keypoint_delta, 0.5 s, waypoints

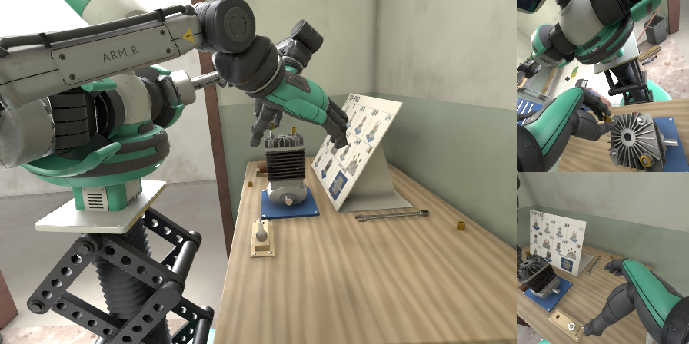R 50 97 474, -7 82 57, 99 0 14, 96, tips 15 -17 120, 21 111 121, 4 111 122, -13 112 119, -28 109 99. L 23 112 744, 0 100 0, 91 0 42, 7, tips 15 -34 125, 25 -57 126, 6 -56 124, -10 -41 62, -21 -40 56. Base. Camera 347, -3 30 95, 100 9 0

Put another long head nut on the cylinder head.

R500500500t500500500i500501499m500499501l500500501 L500508500493499498506499504t502495499i498504498m500500500r500500499l500500500 B500500500
